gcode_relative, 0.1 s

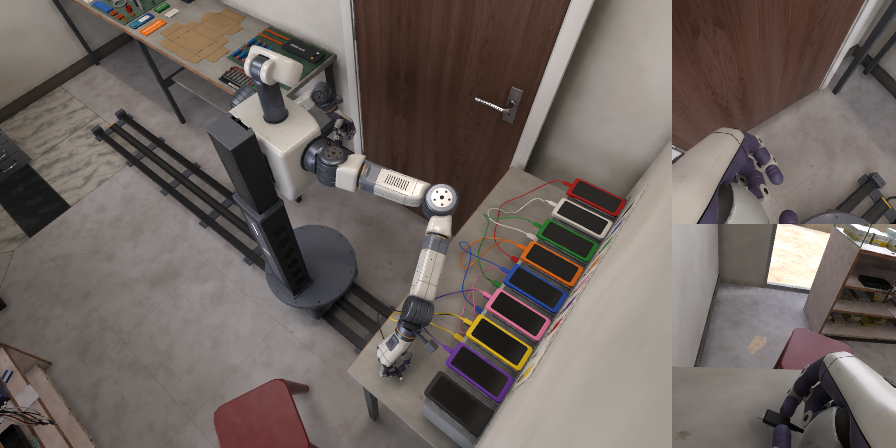R -197 -734 810, -13 -35 -93, -94 35 0, 1, tips 18 34 106, 19 57 108, 7 44 65, -10 41 58, -21 41 52. L 365 63 783, -51 -44 -74, -86 21 46, 14, tips 17 -26 106, 17 -67 108, 7 -43 74, -10 -40 66, -21 -39 60. Base. Camera -444 -924 2104, 31 45 -84, 72 -69 -10

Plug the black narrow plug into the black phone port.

T1 G91 G1 X0.8 Y1.3 Z12.4 A-0.1 B0.5 C3.5 S0.0
T2 G91 G1 X0.0 Y0.0 Z0.0 A0.0 B0.0 C0.0 S14.5
